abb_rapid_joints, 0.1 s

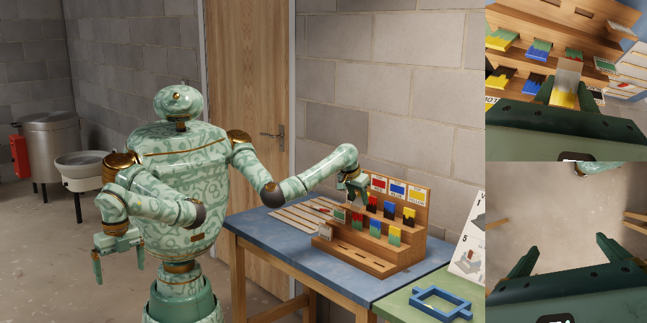R joints 79 -23 61 117 30 158 25, 407 -399 995, 0 0 -100, 0 100 0, 110. L joints 76 -15 60 101 -41 -112 51, 459 517 987, -2 42 -91, -100 -2 1, 44. Torso joints 291. Base. Camera 1594 -861 1663, -77 57 -29, 60 80 -3
T_ROB_R: MoveAbsJ [78.8,-23.4,60.8,116.5,30.4,157.6,25.3], vmax, fine, tool0;
T_ROB_R: g_MoveTo 110.0;
T_ROB_L: MoveAbsJ [76.0,-15.4,60.2,100.6,-40.7,-112.1,51.3], vmax, fine, tool0;
T_ROB_L: g_MoveTo 44.0;
Set_torso [290.7];
Set_base [0.0,0.0,0.0];

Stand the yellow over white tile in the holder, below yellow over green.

T_ROB_L: MoveAbsJ [69.4,-17.6,52.9,92.7,-45.1,-103.6,61.1], vmax, fine, tool0;
T_ROB_L: g_MoveTo 35.0;
